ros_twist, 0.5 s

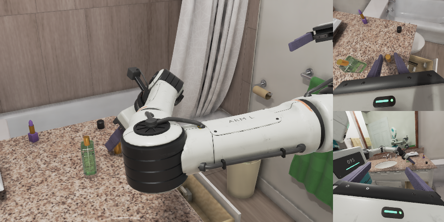R 406 -73 631, -30 95 -7, 89 26 -37, 128. L 520 469 404, 58 27 -77, 43 -90 0, 42. Camera -261 713 900, 80 -40 -45, -45 -89 0

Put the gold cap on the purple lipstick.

right_twist: {linear: {x: 0.000, y: 0.000, z: 0.000}, angular: {x: 0.00, y: 0.00, z: 0.00}}
right_gripper: {position: 0.128}
left_twist: {linear: {x: 0.000, y: 0.000, z: 0.020}, angular: {x: 0.00, y: 0.00, z: 0.00}}
left_gripper: {position: 0.000}
